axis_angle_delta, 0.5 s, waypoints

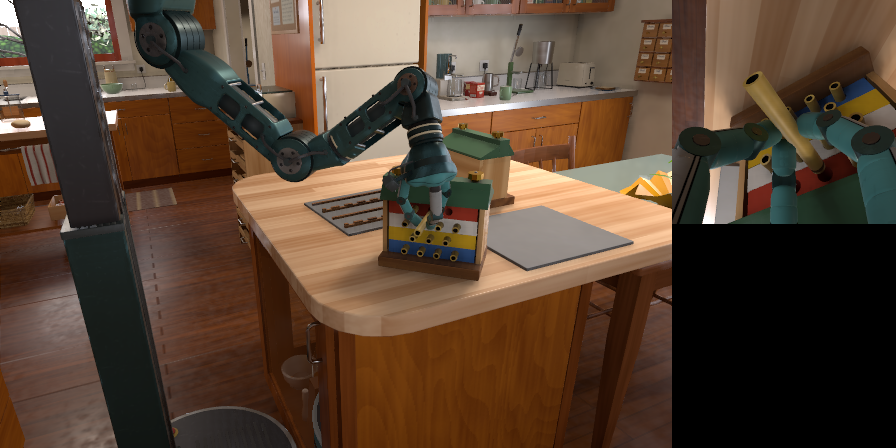R 472 -347 1045, 16 17 -97, 24 95 20, 10, tips 0 -11 150, 17 10 153, -8 5 150. Base. Camera 2 -1070 1377, 34 87 -37, 93 -38 -3

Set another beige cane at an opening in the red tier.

position: 0.2 0.3 0.2; rotation: -0.74 0.08 0.67 1.0; gripper: 0.0; thumb: 0.0 0.3 -0.1; index: -1.5 -0.8 -0.7; middle: 0.6 -0.1 -0.3
base: 0.0 0.0 0.0
